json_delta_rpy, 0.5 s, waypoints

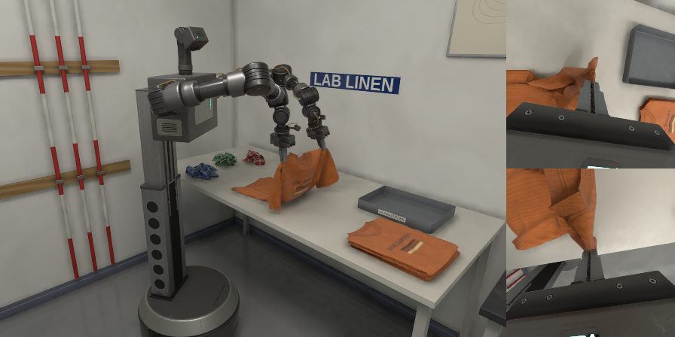R 507 10 262, 6 9 -99, 86 -51 1, 3. L 669 262 262, 32 24 -92, 78 -61 12, 4. Base. Camera 751 -1498 736, -24 92 -32, 97 25 1

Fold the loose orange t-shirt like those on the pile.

{"right": {"position": {"x": -28.2, "y": 10.0, "z": -0.3}, "rotation": {"roll": 0.0, "pitch": 0.0, "yaw": 1.2}, "grip": 0.01}, "left": {"position": {"x": -33.1, "y": 13.0, "z": 0.1}, "rotation": {"roll": -0.3, "pitch": 0.4, "yaw": 1.5}, "grip": 0.01}, "base": {"forward": 24.6, "left": -0.3, "turn_left": -1.5}}
